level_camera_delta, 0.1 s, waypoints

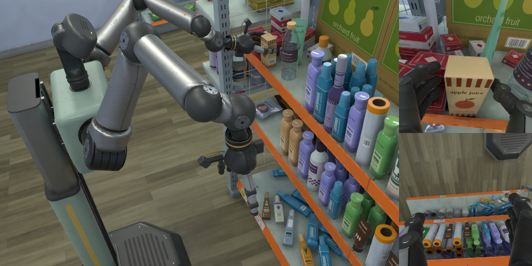R 26 747 646, 0 100 0, -33 0 94, 126, tips 0 -75 145, 23 74 147, 0 74 147, -23 74 147. L 189 795 1405, 88 34 33, 36 -1 -93, 76, tips 0 47 145, 23 -46 147, 0 -46 147, -23 -46 147. Camera 1240, -7 66 75, 99 10 0

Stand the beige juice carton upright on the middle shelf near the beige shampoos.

R501500500 L500500500500500500496t500497500i500504500m500504500r500504500
